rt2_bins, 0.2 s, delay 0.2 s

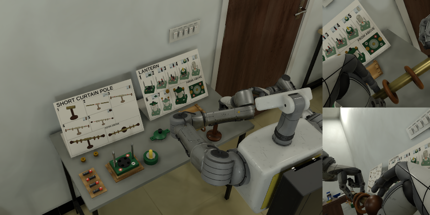R 566 -334 133, -41 86 -31, 71 51 48, 46, tips 13 20 134, 26 82 135, 7 82 135, -11 44 71. L 550 -173 135, 0 0 -100, -100 -9 0, 4, tips 16 -35 134, 17 -63 136, 7 -49 68, -11 -47 60. Base. Camera -489 763 1441, 65 -34 -68, -45 -89 1

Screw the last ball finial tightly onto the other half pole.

0 127 128 127 136 39 126 141 128 128 128 128 128 128 128 128 128 128 128 128 128 128 128 128 128 128 255 128 128 128 128 128 128 128 128 128 128 128 128 128 128 128
